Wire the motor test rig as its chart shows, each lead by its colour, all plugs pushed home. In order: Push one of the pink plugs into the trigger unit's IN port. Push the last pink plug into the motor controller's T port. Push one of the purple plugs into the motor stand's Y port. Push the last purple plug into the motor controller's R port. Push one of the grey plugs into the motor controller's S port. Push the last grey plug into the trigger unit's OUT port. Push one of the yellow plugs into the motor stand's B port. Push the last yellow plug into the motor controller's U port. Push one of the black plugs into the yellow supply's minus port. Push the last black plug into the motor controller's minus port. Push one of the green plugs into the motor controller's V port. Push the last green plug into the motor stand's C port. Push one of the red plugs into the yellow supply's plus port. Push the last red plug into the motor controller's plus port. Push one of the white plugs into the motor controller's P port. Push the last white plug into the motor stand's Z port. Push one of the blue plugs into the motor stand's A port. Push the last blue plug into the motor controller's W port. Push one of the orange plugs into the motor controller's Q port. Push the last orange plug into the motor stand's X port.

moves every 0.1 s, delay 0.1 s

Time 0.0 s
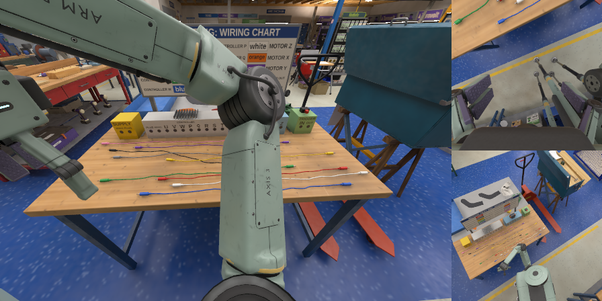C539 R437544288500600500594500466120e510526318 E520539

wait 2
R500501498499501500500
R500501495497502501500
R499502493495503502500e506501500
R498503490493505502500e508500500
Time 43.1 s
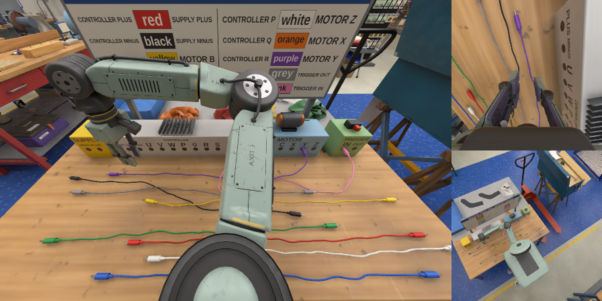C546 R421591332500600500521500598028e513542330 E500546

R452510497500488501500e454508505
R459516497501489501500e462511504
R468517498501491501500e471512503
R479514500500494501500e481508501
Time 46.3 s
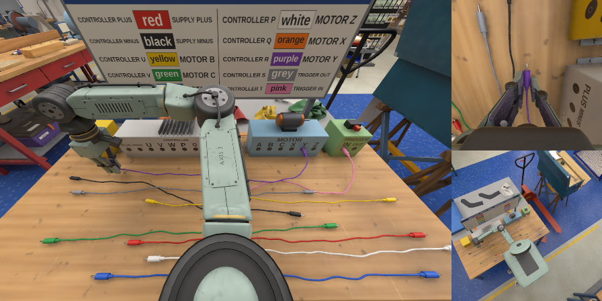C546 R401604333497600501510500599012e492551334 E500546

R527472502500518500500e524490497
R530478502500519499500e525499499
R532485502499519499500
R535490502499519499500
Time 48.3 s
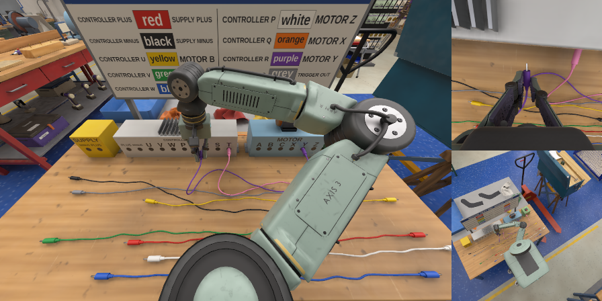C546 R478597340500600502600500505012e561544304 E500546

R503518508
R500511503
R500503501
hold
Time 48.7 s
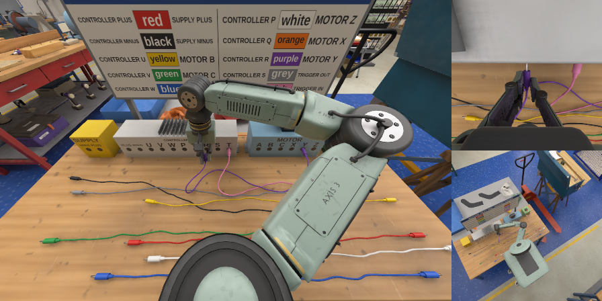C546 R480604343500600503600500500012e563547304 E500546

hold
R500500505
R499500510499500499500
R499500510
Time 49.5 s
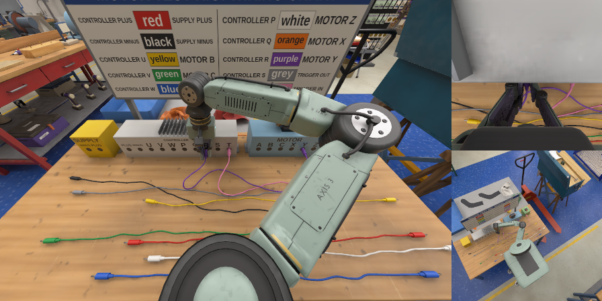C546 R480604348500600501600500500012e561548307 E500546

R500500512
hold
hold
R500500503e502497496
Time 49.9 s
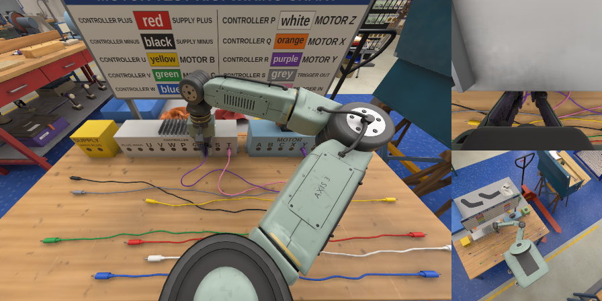C546 R480604350501600500600499501012e560548309 E500546

R500500499e503496495
R500500498
hold
hold
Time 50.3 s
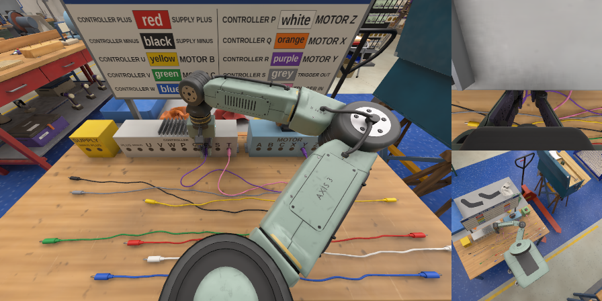C546 R480604349500600502600500500012e560547307 E500546

R500500499500500500516
hold
hold
hold
hold
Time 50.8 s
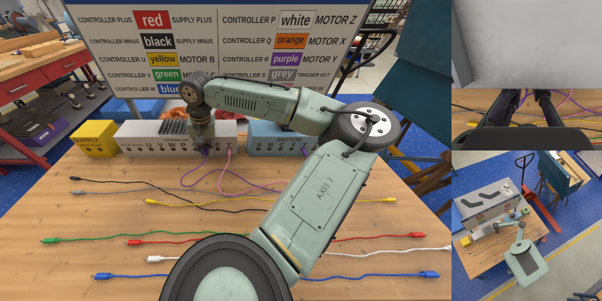C546 R480604349500600502600500500026e560547307 E500546

hold
R500494498
R500484496
R494478491500497500500
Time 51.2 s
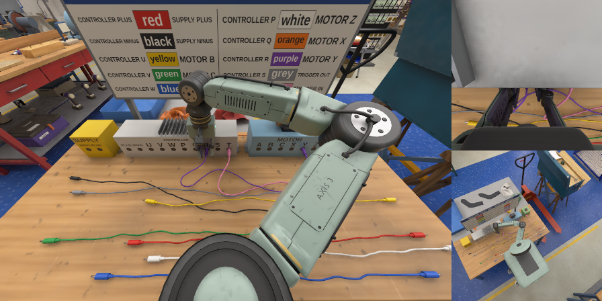C546 R480603349500600503600500500028e560547307 E500546

R483476483500491500500
R472479479500487500500e485488508
R464485479500484500500e478489514
R459492480499481500500e472503526
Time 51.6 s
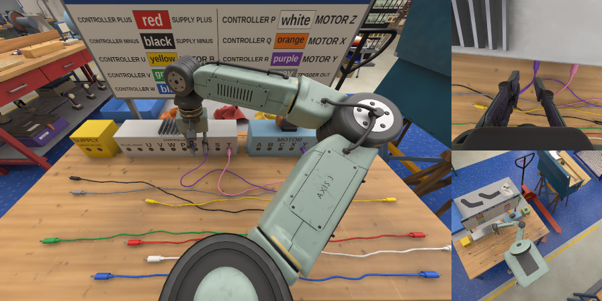C546 R473593343500600503599500512028e557542308 E500546

R457497483499481500500e468513532
R455499485499482500500e464509530
R455499486500482500500e461502524
R456500487500482500500e461499520
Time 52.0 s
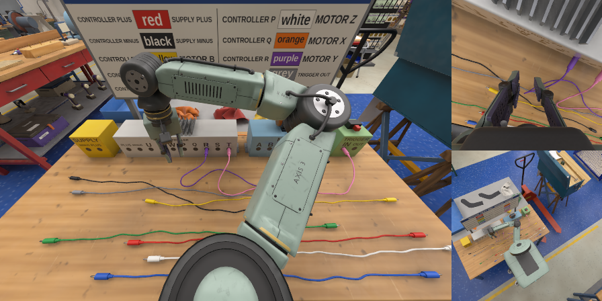C546 R454591335500600502592500539028e542544320 E500546

R454500487500482501500e458499518
R453500488500481501500e456499516
R455500488500482501500e457500513
R454500487500481501500
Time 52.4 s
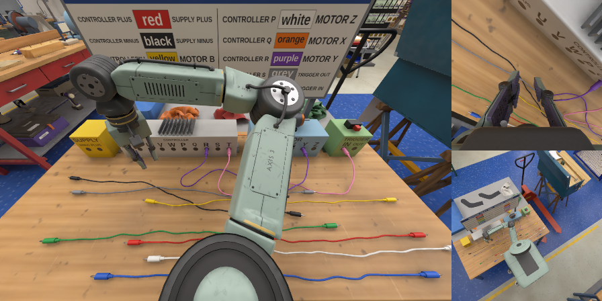C546 R434590329499600502577500563028e524544328 E500546

R454500486500481500500
R455500487500482500500
R455500487500482501500e455501502
R454501487500482501500e455501499
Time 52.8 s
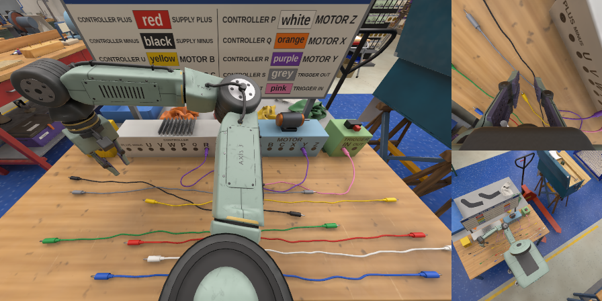C546 R414590323499600501556500583028e502545333 E500546

R455501488500482501500e455504498
R456503488500482501500e456506496
R456507487500482501500e457508494
R460512488501482501500e461509493
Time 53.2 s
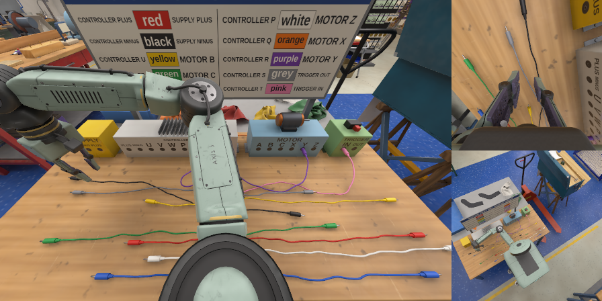C546 R393591318499600500531500595028e482546331 E500546

R466516490501484501500e468510493
R473516492500487501500
R481513494500491501500
R489508497500495501500
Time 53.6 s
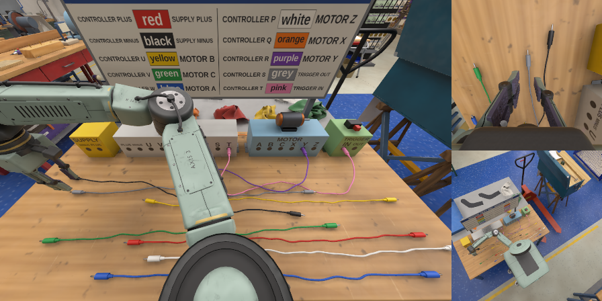C546 R378597313499600500507500600028e466551328 E500546

hold
hold
hold
R500508502
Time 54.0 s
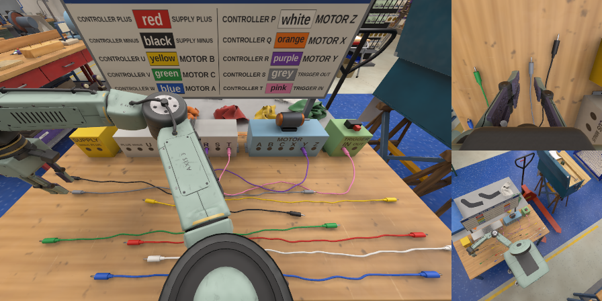C546 R375599312499600500502500600028e464552328 E500546

R500516505501500501496
R500522506
R499524505500500501500e503509504
R499523504
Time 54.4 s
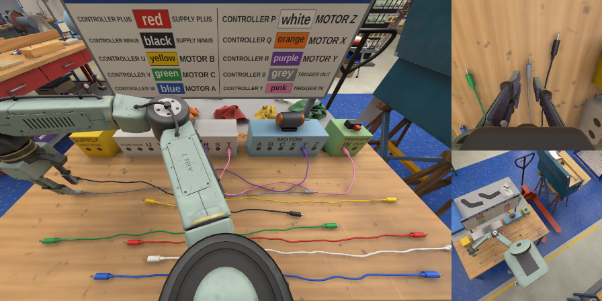C546 R375605313498600501502499600024e465555329 E500546

R500517502
R501513500
R500509500
R500505500
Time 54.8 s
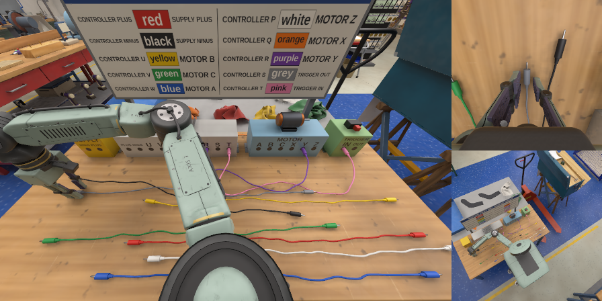C546 R375613314497600500503500600024e465559330 E500546

hold
R500500500500500500476
hold
hold
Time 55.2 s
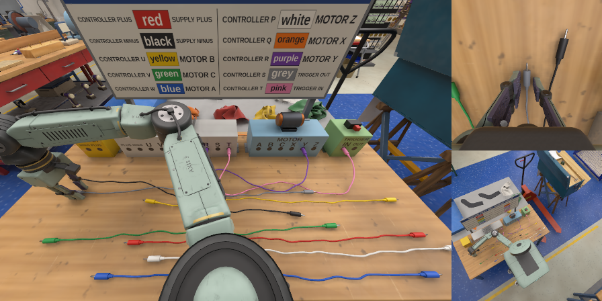C546 R375614315497600500503500600024e465560330 E500546

hold
hold
hold
hold
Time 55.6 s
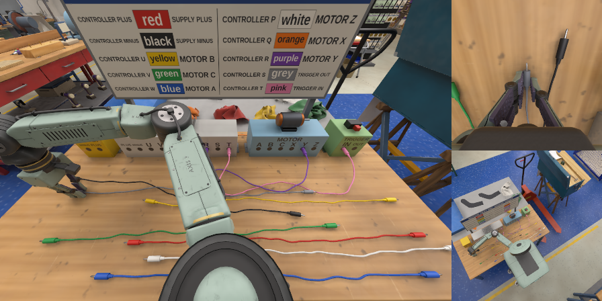C546 R375615315497600500503500600013e465560330 E500546

hold
hold
hold
R504490500500502500500
R508480500500505500500
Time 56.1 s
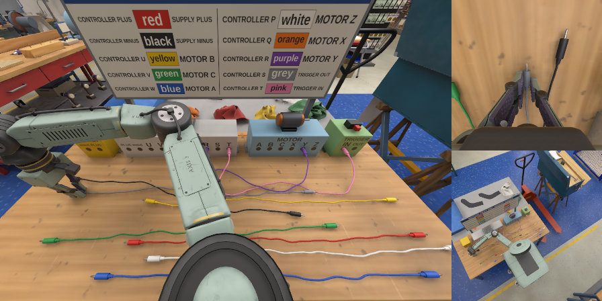C546 R375614314497600500503500600012e465560330 E500546

R514470501500509500500e513481500
R521465503500512500500
R529463506500514500500
R534467508499516500500
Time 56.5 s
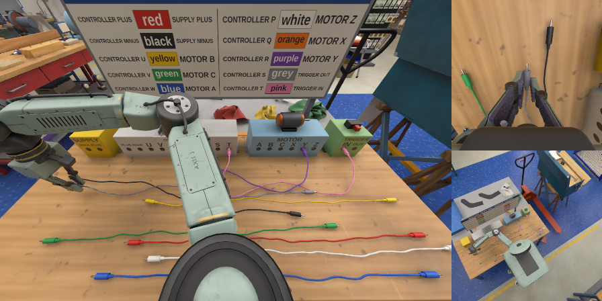C546 R381602315497600501515499599012e471553331 E500546

R540475509499518499500e537483503
R544484509500518499500e543485502
R548492509500517499500e547491502
R550498510499517499500e549496501
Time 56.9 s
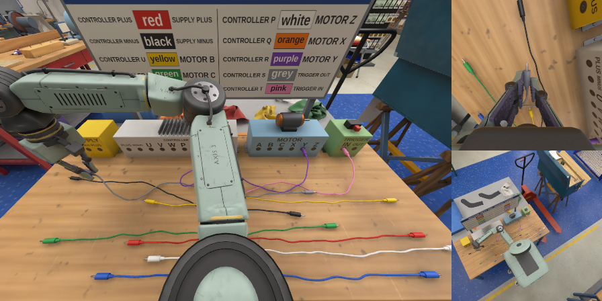C546 R398591319496600502540499592012e488546332 E500546

R550500510499517499500e550497498
R551500510499517499500e550498495
R551500510499518499500e551499492
R551501509499518500500e550500489
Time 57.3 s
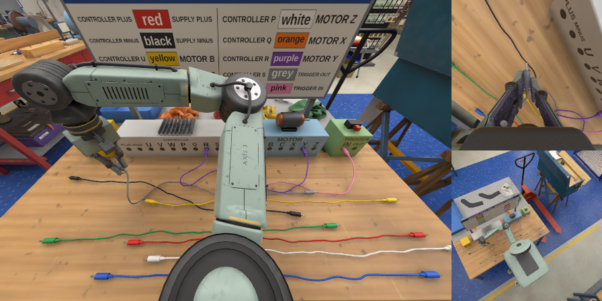C546 R420590323497600503562500578012e510544331 E500546

R550501510500517500500
R550500510500517499500
R551500510499517499500
R550500509499517499500e546502476
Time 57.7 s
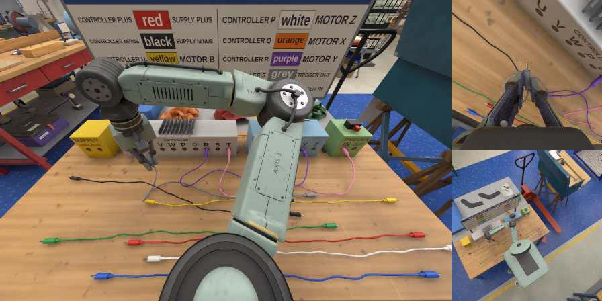C546 R443591327498600503581500559012e533545325 E500546

R550501509500517499500
R551500510500517499500
R550501511500517500500
R549503511500517500500e537507468
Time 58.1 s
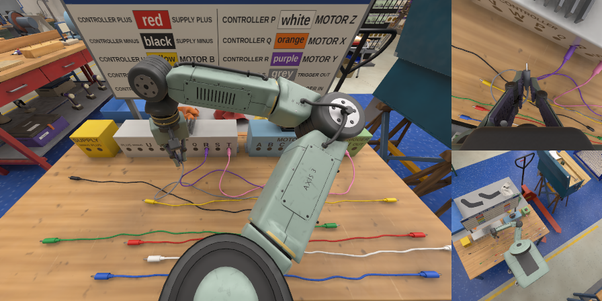C546 R465590331499600503593500536012e553547314 E500546

R547507513500517499500e531507470
R543512517499517499500e525509475
R533520519499514499500
R520524517500510499500
